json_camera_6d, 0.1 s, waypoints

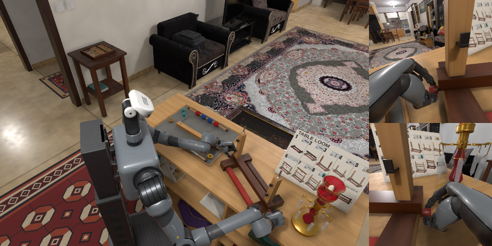R 455 478 1276, 6 18 98, 99 -13 -3, 6, tips 17 31 123, 25 63 125, 6 44 66, -13 42 59. L 308 210 1574, 40 86 32, -80 49 -34, 5, tips 16 -31 123, 25 -61 125, 6 -45 64, -14 -43 57. Base. Camera 1223, 2 -75 -66
{"right": {"position": [0.455, 0.478, 1.276], "rotation": [-0.125, -0.974, 0.190, 0.990, -0.134, -0.034], "gripper": 0.006, "thumb": [0.017, 0.031, 0.123], "index": [0.025, 0.063, 0.125], "middle": [0.006, 0.044, 0.066], "ring": [-0.013, 0.042, 0.059]}, "left": {"position": [0.308, 0.210, 1.574], "rotation": [0.452, 0.120, -0.884, -0.799, 0.495, -0.342], "gripper": 0.005, "thumb": [0.016, -0.031, 0.123], "index": [0.025, -0.061, 0.125], "middle": [0.006, -0.045, 0.064], "ring": [-0.014, -0.043, 0.057]}, "base": [0.000, 0.000, 0.000]}

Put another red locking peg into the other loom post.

{"right": {"position": [0.455, 0.478, 1.276], "rotation": [-0.115, -0.974, 0.196, 0.991, -0.126, -0.044], "gripper": 0.000, "thumb": [0.018, 0.036, 0.122], "index": [0.024, 0.058, 0.124], "middle": [0.006, 0.044, 0.066], "ring": [-0.014, 0.042, 0.059]}, "left": {"position": [0.309, 0.211, 1.574], "rotation": [0.452, 0.120, -0.884, -0.799, 0.494, -0.342], "gripper": 0.000, "thumb": [0.019, -0.043, 0.120], "index": [0.024, -0.052, 0.121], "middle": [0.006, -0.045, 0.064], "ring": [-0.013, -0.042, 0.057]}, "base": [0.001, 0.000, 0.000]}
